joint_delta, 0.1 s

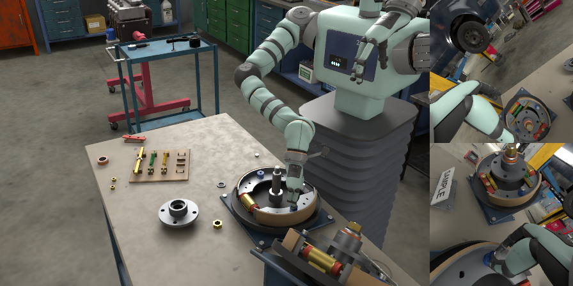R joints 71 12 -84 80 54 -68 86, 451 128 95, 0 1 -100, 86 51 1, 6, tips 13 26 104, 13 52 105, 5 38 52. L joints 101 86 -60 108 126 -107 81, 444 281 528, 0 0 -100, -100 0 0, 81, tips 13 10 103, 18 -89 104, 3 -90 105. Torso joints 364. Base. Camera 1151 668 814, -53 -68 -51, -77 63 -3

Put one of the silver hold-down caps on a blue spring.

R499500499499499501500503t500498500i500502500m500500500 B500500500
